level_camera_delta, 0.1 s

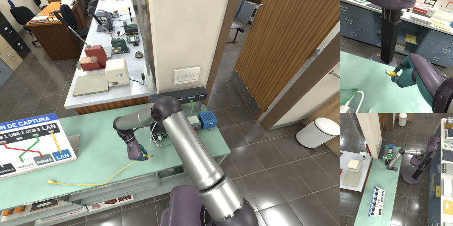R -132 758 308, 40 91 7, 16 0 -99, 1, tips 16 35 125, 16 58 125, 6 45 63, -10 43 56, -22 42 51. Base. Camera 1685, 0 77 64, 100 0 0

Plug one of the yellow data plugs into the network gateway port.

R502500500500500500499t502517494i503484494m500500500r500499500l500500500
